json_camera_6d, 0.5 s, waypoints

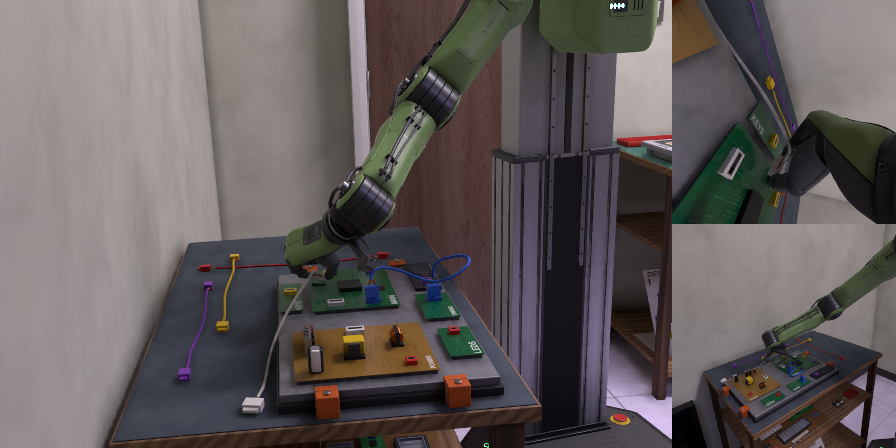R -36 86 1258, 12 49 86, -99 5 12, 12, tips 16 25 125, 16 59 125, 7 45 63, -10 44 56. Base. Camera 1271, -5 -96 -27
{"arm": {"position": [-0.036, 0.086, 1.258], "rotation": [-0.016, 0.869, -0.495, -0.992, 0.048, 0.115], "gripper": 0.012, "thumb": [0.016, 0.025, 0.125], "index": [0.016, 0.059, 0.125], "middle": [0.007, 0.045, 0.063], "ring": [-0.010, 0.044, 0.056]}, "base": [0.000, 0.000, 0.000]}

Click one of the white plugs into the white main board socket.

{"arm": {"position": [-0.035, 0.102, 1.263], "rotation": [-0.019, 0.872, -0.489, -0.993, 0.042, 0.114], "gripper": 0.000, "thumb": [0.019, 0.046, 0.119], "index": [0.019, 0.042, 0.118], "middle": [0.007, 0.045, 0.063], "ring": [-0.010, 0.044, 0.056]}, "base": [0.000, 0.000, 0.000]}
